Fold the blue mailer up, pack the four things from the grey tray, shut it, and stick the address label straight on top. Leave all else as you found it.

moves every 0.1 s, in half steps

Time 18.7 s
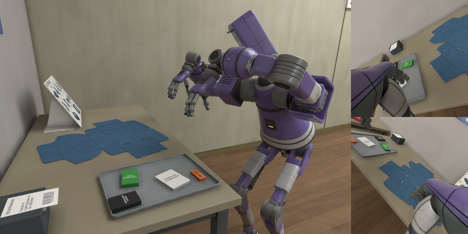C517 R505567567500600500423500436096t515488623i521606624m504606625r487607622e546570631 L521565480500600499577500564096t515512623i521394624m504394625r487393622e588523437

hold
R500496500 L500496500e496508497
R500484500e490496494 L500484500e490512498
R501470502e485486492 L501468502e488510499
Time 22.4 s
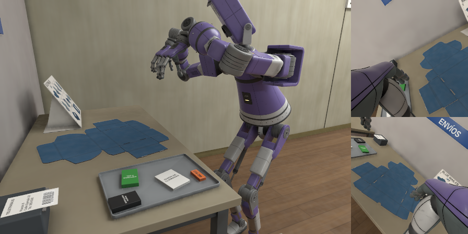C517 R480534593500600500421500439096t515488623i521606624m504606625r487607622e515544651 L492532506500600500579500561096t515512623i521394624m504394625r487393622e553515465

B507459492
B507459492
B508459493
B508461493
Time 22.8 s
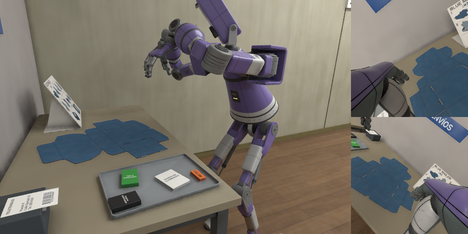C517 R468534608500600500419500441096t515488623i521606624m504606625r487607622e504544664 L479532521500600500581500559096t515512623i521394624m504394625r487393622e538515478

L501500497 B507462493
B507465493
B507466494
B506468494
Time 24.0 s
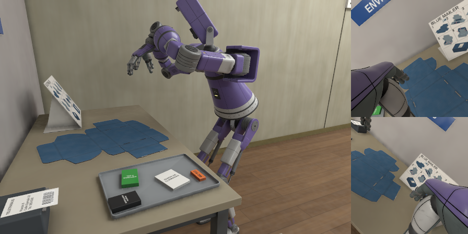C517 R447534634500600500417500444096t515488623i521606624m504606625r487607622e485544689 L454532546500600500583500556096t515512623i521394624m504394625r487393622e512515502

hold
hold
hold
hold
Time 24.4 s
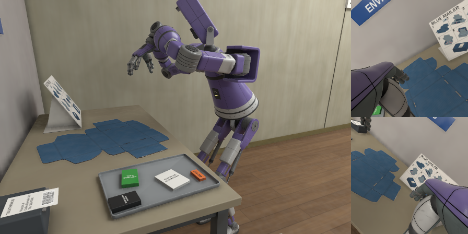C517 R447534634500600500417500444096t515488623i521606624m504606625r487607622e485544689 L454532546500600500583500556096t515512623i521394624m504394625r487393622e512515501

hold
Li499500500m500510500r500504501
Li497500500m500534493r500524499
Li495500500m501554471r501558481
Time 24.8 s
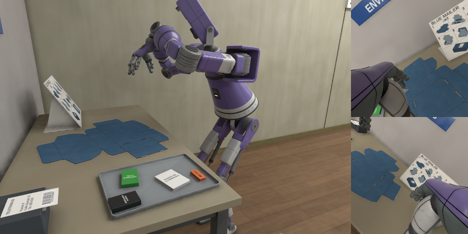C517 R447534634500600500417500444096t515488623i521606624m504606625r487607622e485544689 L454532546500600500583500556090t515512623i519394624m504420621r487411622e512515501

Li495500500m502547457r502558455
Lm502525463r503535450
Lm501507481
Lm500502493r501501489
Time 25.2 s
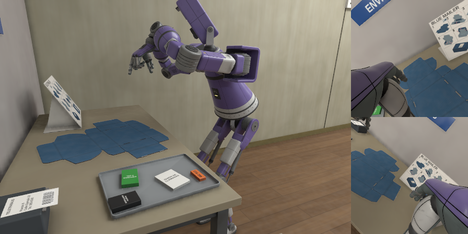C517 R447534634500600500417500444096t515488623i521606624m504606625r487607622e485544689 L454532546500600500583500556072t515512623i515395624m506456579r490460570e512515501

Lm500501495r500500495
Lm500500496
Ri499500500m500493500r500499500
Ri497500500m500467494r500480501
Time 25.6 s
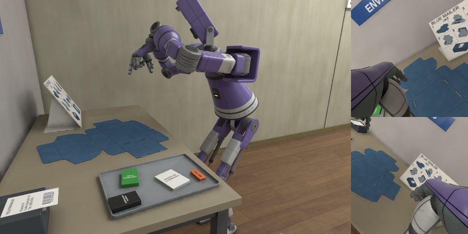C517 R447534634500600500417500444096t515488623i520606624m504601625r487605622e485544689 L454532546500600500583500556072t515512623i515395624m506456574r490460567e512515501

Ri495500500m501445473r501448487
Rm502451457r502438457
Ri497500500m502474462r502460448
Rr502488462
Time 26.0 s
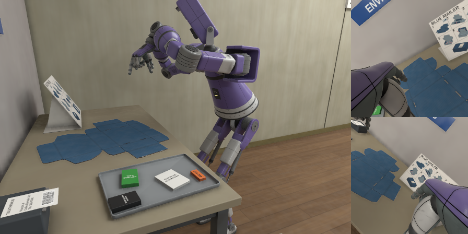C517 R447534634500600500417500444072t515488623i516605624m506544582r489540575e485544689 L454532546500600500583500556072t515512623i515395624m506456574r490460566e512515501

Rm500497492r501499487
Rm500500494r500500495
Rm500500496
hold
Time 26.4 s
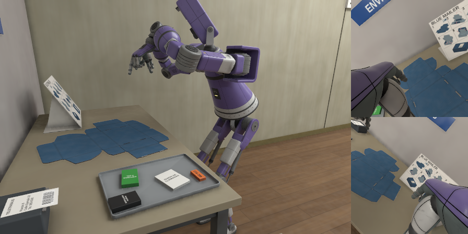C517 R447534634500600500417500444072t515488623i515605624m506544575r490540567e485544689 L454532546500600500583500556072t515512623i515395624m506456574r490460566e512515501

R497502499497500499500
R492504497496500497500
R487506495493498494500e495508494
R480510492492498493500e491514491
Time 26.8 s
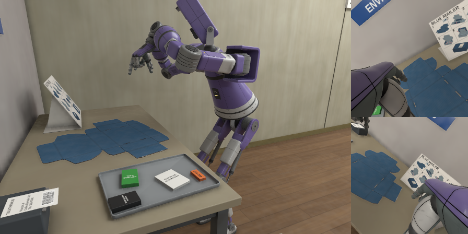C517 R445535633503600496418500443071t515488623i515605624m506543574r490540566e485545688 L454532546500600500583500556072t515512623i515395624m506456574r490460566e512515501

R475514490489498492500e490518489
R470518488487498491500e492518488
R465520483484498490500e489522485
R461522479484498490500e488526484
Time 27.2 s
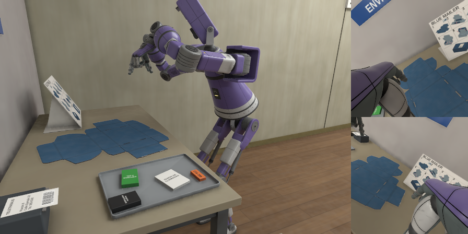C517 R439538629510599487419501442071t515488623i515605624m506543574r490540566e483549686 L454532546500600500583500556072t515512623i515395624m506456574r490460566e512515501

R457528474483498488500e483526477
R452534470482496486500e481528474
R450540464482496486500e476528469
R448544456482496486500e476528467
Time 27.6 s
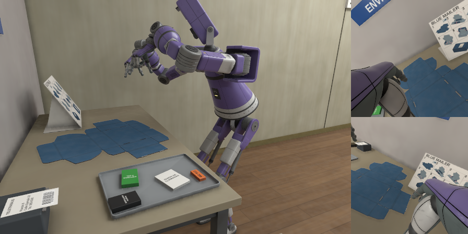C517 R430546622520595476420502440071t515488623i515605624m506543574r490540566e479554681 L454532546500600500583500556072t515512623i515395624m506456574r490460566e512515501

R447546450482494486500e474526464
R446550442485494487500e471526458
R447554435487494486500e467522454
R450558427490494487500e466518452
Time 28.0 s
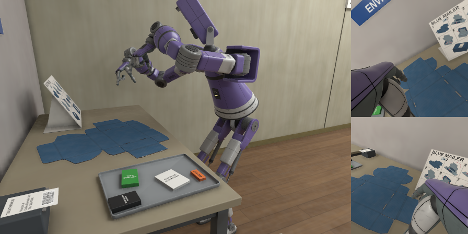C517 R419556609532589468424504436071t515488623i515605624m506543574r490540566e472558672 L454532546500600500583500556072t515512623i515395624m506456574r490460566e512515502

R453560420493492490500e464514448
R455562415496492491500e463508445
R459560413500492491500e463502445
R462560412504492494500e463498445
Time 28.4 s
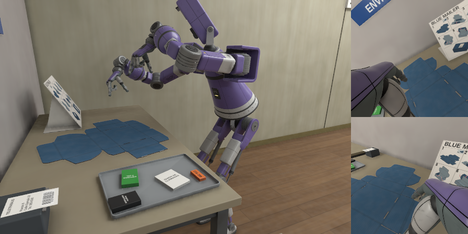C517 R411568592541586469428509431071t515488623i515605624m506543574r490540566e464560661 L454532546500600500583500556072t515512623i515395624m506456574r490460566e512515502

R466560414506492499500e465494446
R468558418510492502500e465486446
R470554423512492503500e467482445
R472550431514494507500e469480448
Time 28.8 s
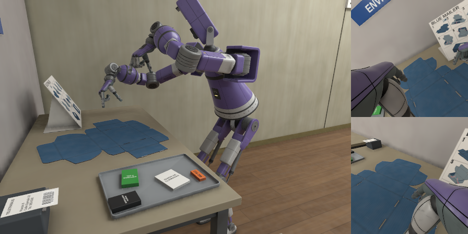C517 R404580576542588478433514427071t515488623i515605624m506543574r490540566e457557649 L454532546500600500583500556072t515512623i515395624m506456574r490460566e512515502

R470546441516494510500e472474451
R469538453517494512500e474470455
R469532462518494514500e477468456
R467528472520496515500e479468461
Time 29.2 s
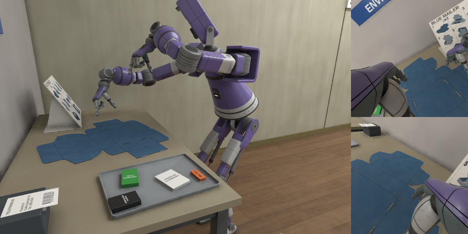C517 R398588567536593491435518426071t515488623i515605624m506543574r490540566e451551639 L454532546500600500583500556072t515512623i515395624m506456574r490460566e512515502

R464520480519496517500e480466463
R464516489519498517500e485468467
R463508493517498516500e489470472
R466504498517498516500e491472476
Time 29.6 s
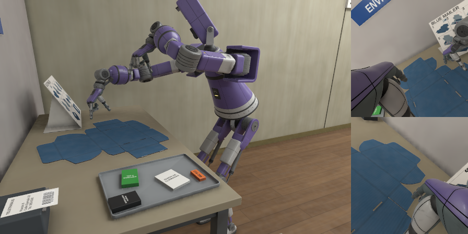C517 R390591566525597505434520428071t515488623i515605624m506543574r490540566e448544632 L454532546500600500583500556072t515512623i515395624m506456574r490460566e512515502

R469500504516498515500e491474480
R471496505513498514500e492474484
R476498505510500511500e494480487
R479494503506500508500
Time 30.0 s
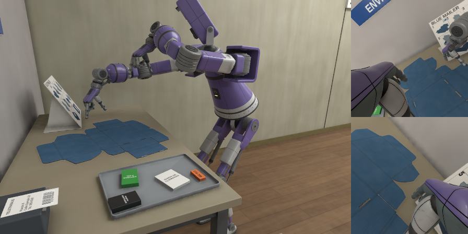C517 R384591567516598513433521429071t515488623i515605624m506543574r490540566e446539628 L454532546500600500583500556072t515512623i515395624m506456574r490460566e512515502

R488498503504500505500
R495498503504500503500
hold
hold
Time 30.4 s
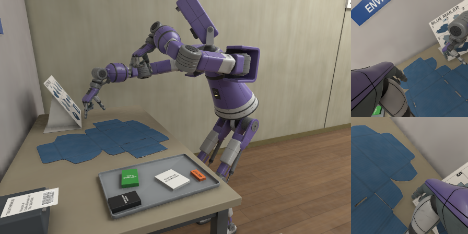C517 R383590567515598515433521429071t515488623i515605624m506543574r490540566e446538627 L454532546500600500583500556072t515512623i515395624m506456574r490460566e512515502

hold
L497528466501502497500t500497501i500508502e522500467
L494556432502504495500t500492502i500514502e546494438
R499500498 L495572414504504494500t500489501i500516497e561490427
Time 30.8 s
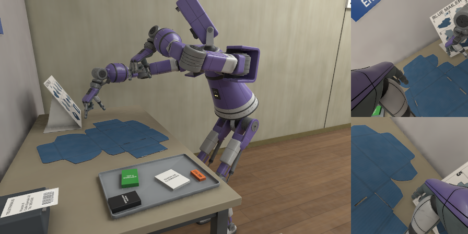C517 R383590567515598515433521429071t515488623i515605624m506543574r490540566e446539627 L453538540502600500584499555065t515509624i515403625m506456574r490460566e516515495

L495570414506504493500t500488500i500512493e553510439
L494570417506504493500t500491498i500510486e545532450
L492572418504504494500t500491493i501511486
L493574415504504494500t500488485i500503492
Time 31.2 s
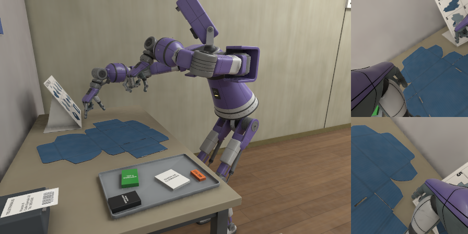C517 R382591567515598515433521429071t515488623i515605624m506543574r490540566e446538627 L452554520507600503585492552038t516492620i516423610m506456574r490460566e526519484

L494570417505504496500t501490485i501503496
L495572414505504496500t500493492i500499499
L494570417504504494500t499497503i501506498m500500499r500500498
L494572417504504494500t499501501i500502500m500501500r500500499
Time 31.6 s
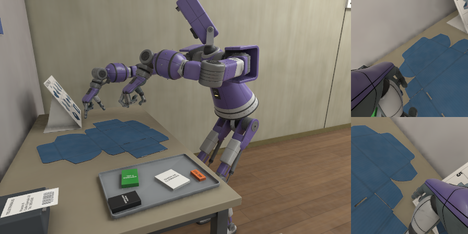C517 R383590567515598515433521429071t515488623i515605624m506543574r490540566e446538627 L451568503512599506586486549028t516484612i516425607m506456574r490460565e533528479

L492570418504504494500t499500499i500503499
L493572415502504495500t501492495i501507498m500500498r500499498
L494570417502506495500t501486495i502512496m500500497r500500497
L495570418504506494500t501500497i500497501m500500501r500500501
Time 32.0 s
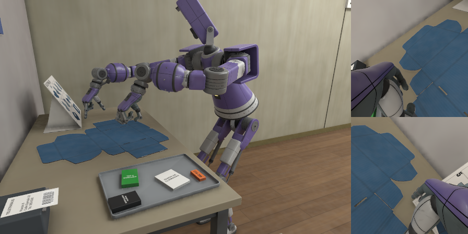C517 R382590567515598515433521429071t515488623i515605624m506543574r490540566e446538627 L450583486517598508587481545014t516475607i518434605m506457572r490460563e537535477

L494566421505504496500i499492502m500500502
L496542449
hold
L500500500498500501500
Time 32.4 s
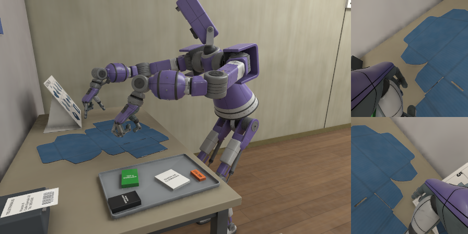C517 R382590567515598515433521429071t515488623i515605624m506543574r490540566e446538627 L449590477518598510588479544026t516482606i517425607m506457574r490460566e537539478

hold
Rt500503501i500493502
R500506500t500508501i500487501 L500506500
R502512499t500511501i500485498 L500512500
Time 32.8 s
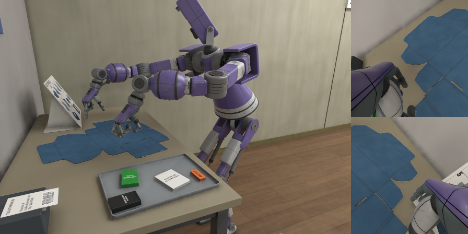C517 R383591567515598515433521429060t515494624i515594626m506543574r490540566e446539627 L449591477518598509588479544026t516482606i517425607m506457574r490460566e537539478

R502518499t500512500i500489494 L500516500
R500516500t500510497i500489486 L500516500
R500516500t500510491i501489485 L500516500
R500516500t500512483i501492489 L500516500
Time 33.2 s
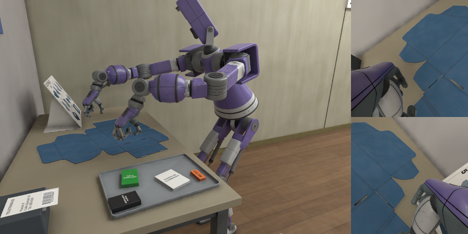C517 R383594567515598515433521429037t516509619i516578609m506543574r490540566e446540627 L449595477518598509588479544026t516482606i517425607m506457574r490460566e537540478

R500518500t500509486 L500516500
R500516500t499504497i500498499 L500516500
R500516500t500506500i501493498m500500498r500501498 L501516502
R500516500t501503497i500500501m500500499r501500500 L501516502
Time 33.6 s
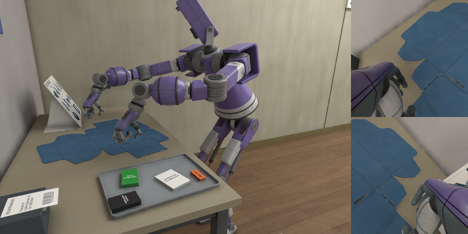C517 R383598567515598515433521429025t515518610i517572606m506543573r490541565e447542626 L449598477519598509588479544026t516482606i517425607m506457574r490460566e537542478

R502516499t500504497i500497499m500500499r500500499 L500516500
R502516499t500497498i499503501m500500501r500500501 L499516498
R502516499t500500499i500501500 L500516500
R500516500t501499499i500503501 L501516502
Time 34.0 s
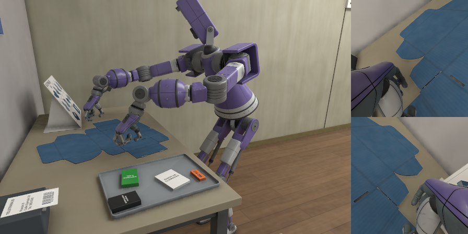C517 R383601567515598515433521429025t516518607i516574607m506543574r490540566e447543626 L449601477518598509588479544026t516482606i517425607m506457574r490460566e537544479

R500516500 L500516500
R500516500i500501500 L500516500
R501516502 L500516500
R501516502 L502516499
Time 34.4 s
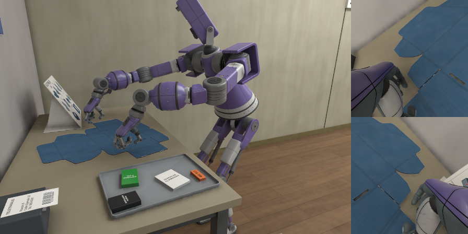C517 R383605567515598515433521429026t517518606i517575607m506543574r490540566e448545625 L449605477518598509588479544026t516482606i517425607m506457574r490460566e537545480

R500516500 L502518499
R502514499 L500516500
R502510499 L500510500
hold
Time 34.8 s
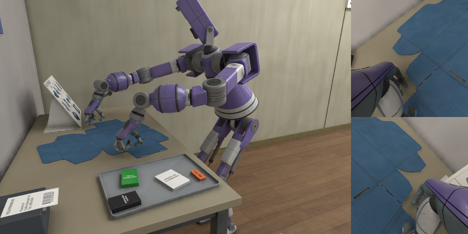C517 R383607567515598515433521429026t517518606i517575607m506543574r490540566e448546625 L449607477518598509588479544026t516482606i517425607m506457574r490460566e537547480

hold
hold
R500502500 L500502500
R500506500 L500506500
R500510500 L500510500
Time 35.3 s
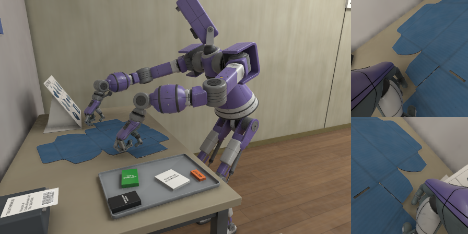C517 R383608567515598515433521429026t517518606i517575607m506543574r490540566e448546625 L449608477518598509588479544026t516482606i517425607m506457574r490460566e537547480

R500512500 L500512500e498498501
R500512500 L500512500
R500510500498500501500 L500510500
R500510500 L500510500
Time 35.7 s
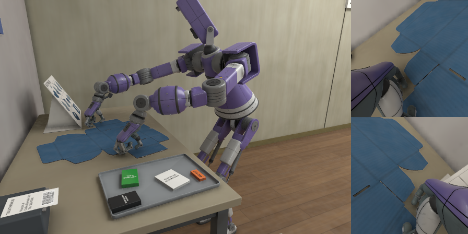C517 R383610567514598515433520429026t517518606i517575607m506543574r490540566e448547624 L449610477518598509588479544026t516482606i517425607m506457574r490460566e537547480

R500510500 L500510500
R500510500 L501510502
R500500500 L500500500
hold
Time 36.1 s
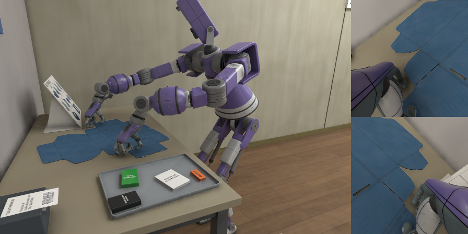C517 R383611567514598514433520429026t517518606i517575607m506543574r490540566e449548624 L449611477518598509588480544026t516482606i517425607m506457574r490460566e537548481

Li500499501
hold
Li499499501
hold
R502500499 L501500502
R510498498 L503502512
R517498499503500501500 L505502520
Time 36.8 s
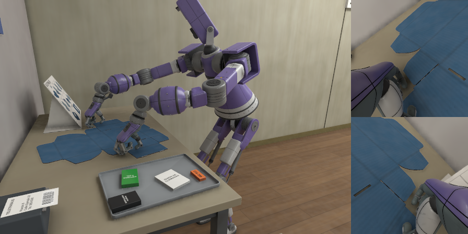C517 R384611567514598514433520429026t517518606i517575607m506543574r490540566e449548625 L449610478518598509588480544026t516482606i516424608m506457574r490460566e537548480

R520500500 L506502522
R519500502500502500500 L504502518501502497500
R525500510499504498500 L508502516501504497500
R534500524499508498500 L513502514500508500500
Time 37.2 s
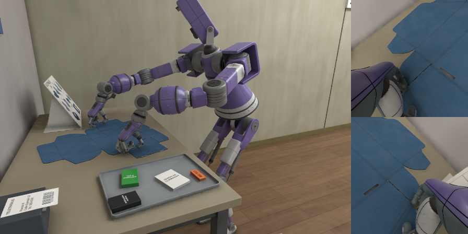C517 R388611568514598515432521430026t517518606i516575607m506543574r490540566e449548630 L451610482519598509588479543026t516482606i516424608m506457574r490460566e538548480

R547500533500510500500 L518502516500510500500i500501500
R555500540500510500500 L519502517500512500500
R561500544500512500500 L519502522501512497500
R565502549499514498500 L519502522501514497500
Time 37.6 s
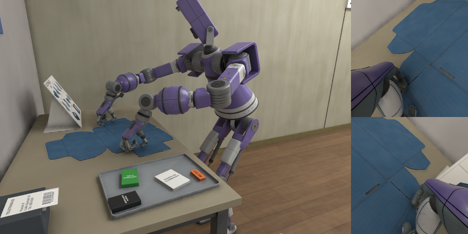C517 R399610576515598514426520436026t517518606i516575607m506543574r490540566e452548646 L454610485519598507591479536026t516482606i516425608m506457574r490460566e541548478

R571502552501516497500 L523502525500516500500
R577500554501516497500i500500501e527478576 L524502526500518500500
R579500553501516497500e529474570 L524502528502516499500
R577502550499514498500e531474565 L526500527502516499500
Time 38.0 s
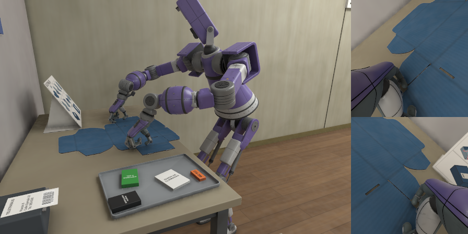C517 R415610587517598512419520445026t517518606i516576608m506543574r490540566e458544662 L459610490520598505595479525026t516482606i516425608m506457574r490460566e545549476

R566502542499510498500 L533500528
R558502534 L541500529
R549502528 L542500529499502498500
R542502524 L541500525e525494488
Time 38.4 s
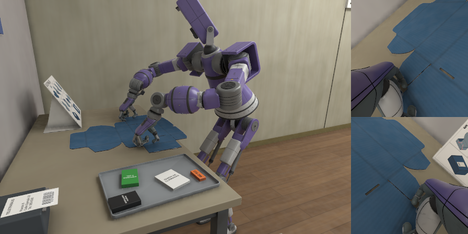C517 R426610593517598511417520448026t517518606i516575608m506543574r490540566e463540671 L466610495520598504596479521026t516482606i516425608m506457574r490460566e551549474

R536502520 L535500523
R530502517 L528502518
R518502509 L516502510
hold
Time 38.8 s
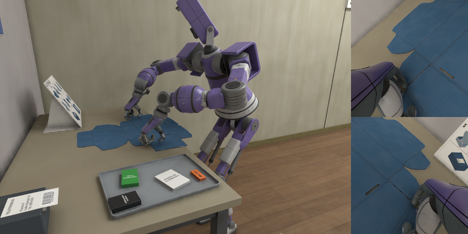C517 R433610598517598511417520448026t517518606i516575608m506543574r490540566e466538675 L473610499520598504596479521026t516482606i516425608m506457574r490460566e555549472

R500502500502500499500 L501502502
Ri500500499
hold
R499500498 B499500500
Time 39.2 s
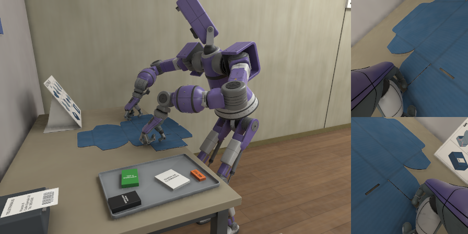C517 R433611598518598511417521449026t517518606i516575607m506543574r490541566e466538675 L473610500521598504596479521026t516482606i516425608m506457574r490460566e555549472

Li500499500 B492503501
Ri499500501 B483507502
B477510502
L507500501 B483507501
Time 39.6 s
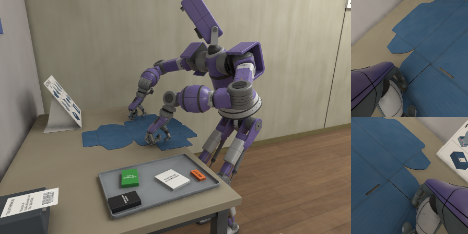C517 R440610599518598511417521448026t517518606i516576608m506543574r490540566e471538676 L481610501521598504596479521027t516482606i516424607m506457574r490460566e562549474

Li500501501
hold
Ri500500499
Ri500502500
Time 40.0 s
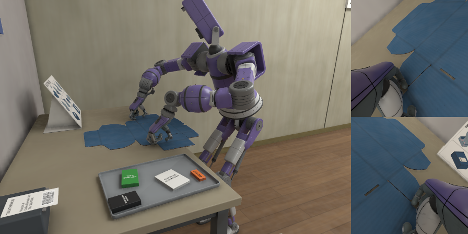C517 R440610599518598511417521448026t517518606i516575607m506543574r490540566e473538676 L481610501521598504596479521025t516482606i516426608m506457574r490460566e564549474

Ri500502501 Li500498500
Li500498500
hold
hold
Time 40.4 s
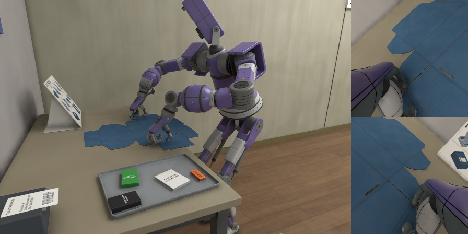C517 R440610599518598511417521448026t517518606i516575607m506543574r490540566e473538676 L481610501521598504595479521026t516482606i516425607m506457574r490460566e563549474

R497496499 L500496500
R480472492 L502470504501502502500
R460450481 L503446512503506505500
R444454467503502496500 L517456527502516510500
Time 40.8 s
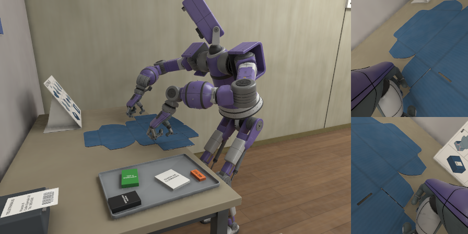C517 R435604596518598511417521448027t517518606i516576608m506543574r490540566e472537675 L481603503518598504597481518027t516482606i516424608m506457574r490460566e565547473

R434470454504504494500 L530480544502526514500i500501500
R429484443504508494500 L540498556502532514500
R424488439502508495500i500499500 L543500564505534515500
R423490437504508494500 L547504566505536515500e542506495
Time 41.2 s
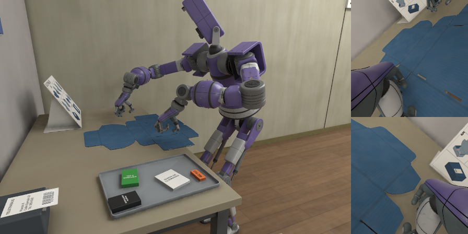C517 R420600585524596513416527453026t517518606i516575608m506543574r490540566e464543661 L489602515508600504600492495026t516482606i516425608m506457574r490460566e573548471

R424490439504510494500 L546504564505536515500e539502495
R426492438505510496500e466502401 L543502564505534515500e536504496
R424494439503510496500 L544504565505534515500e535506499
R423496437503508496500 L545504567505534515500
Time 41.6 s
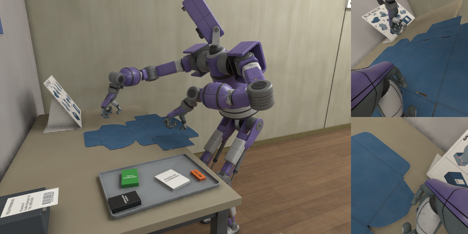C517 R405598572529595513414532459026t517518606i516575608m506543574r490540566e456544640 L498603528498600505595504470026t516482606i516425608m506457574r490460566e580549471

R429504439503508496500 L546504564505534515500
R437518441504506498500 L546504564504534518500
R447528450 L545502563504534518500
R469540468501502502500 L546502564505536515500
